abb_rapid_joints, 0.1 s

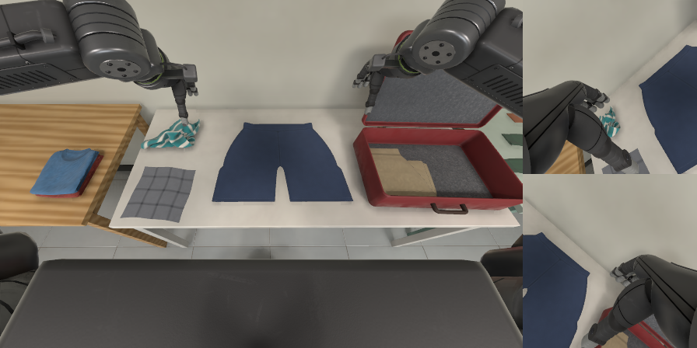R joints 91 65 -76 120 67 -81 55, 507 -247 1243, 0 0 -100, 100 0 0, 81, tips 13 -10 103, 18 89 104, 3 89 105, -11 90 102, -24 88 86. L joints 113 56 -97 130 72 -81 76, 460 165 1254, 0 0 -100, -100 0 0, 81, tips 13 10 103, 18 -89 104, 3 -90 105, -11 -90 102, -24 -88 86. Torso joints 884. Base. Head 0 60. Camera 118 0 1538, 50 0 -87, 0 -100 0
T_ROB_R: MoveAbsJ [90.7,65.2,-76.0,119.8,67.5,-80.8,54.5], vmax, fine, tool0;
T_ROB_R: g_MoveTo 80.6;
T_ROB_R: Set_thumb [12.5,-10.3,103.3];
T_ROB_R: Set_index [17.8,89.0,104.3];
T_ROB_R: Set_middle [3.3,89.5,105.3];
T_ROB_R: Set_ring [-10.6,89.9,102.2];
T_ROB_R: Set_little [-23.7,87.8,85.8];
T_ROB_L: MoveAbsJ [112.7,55.9,-97.1,129.8,71.6,-80.9,75.9], vmax, fine, tool0;
T_ROB_L: g_MoveTo 80.6;
T_ROB_L: Set_thumb [12.7,10.4,103.3];
T_ROB_L: Set_index [17.7,-89.1,104.2];
T_ROB_L: Set_middle [3.4,-89.6,105.2];
T_ROB_L: Set_ring [-10.5,-90.1,102.1];
T_ROB_L: Set_little [-23.6,-87.9,85.7];
Set_torso [884.3];
Set_base [0.0,0.0,0.0];
Set_head [0.1,60.1];

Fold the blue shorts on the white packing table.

T_ROB_R: MoveAbsJ [90.7,65.3,-76.0,119.7,67.5,-80.7,54.4], vmax, fine, tool0;
T_ROB_L: MoveAbsJ [112.8,55.8,-97.1,129.8,71.6,-80.9,76.0], vmax, fine, tool0;
Set_base [33.8,48.8,-6.6];
Set_head [0.0,60.0];
